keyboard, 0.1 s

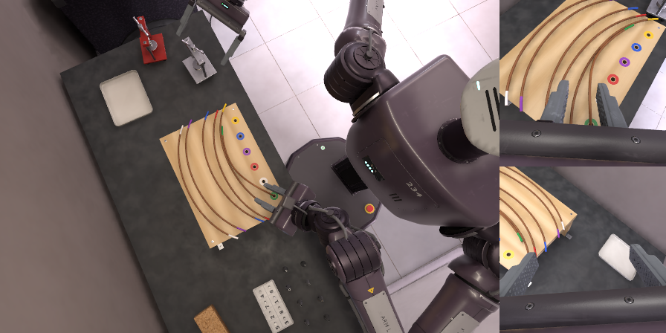R -115 667 413, -56 60 -57, -83 -37 42, 110. L 33 762 64, -63 68 38, 53 2 85, 33. Camera 983, -1 98 17, 100 1 0

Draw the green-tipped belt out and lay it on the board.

L> a5 f11 w6 e1 l1
